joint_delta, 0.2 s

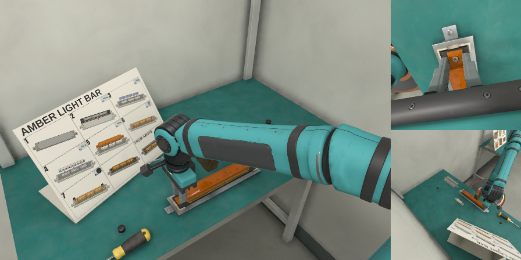R joints -13 -12 124 0 68 107, 499 97 44, 0 0 -100, 100 -8 0, 23. Camera 26 399 732, 62 -47 -63, -61 -79 -1

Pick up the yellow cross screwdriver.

R484495480482531437529
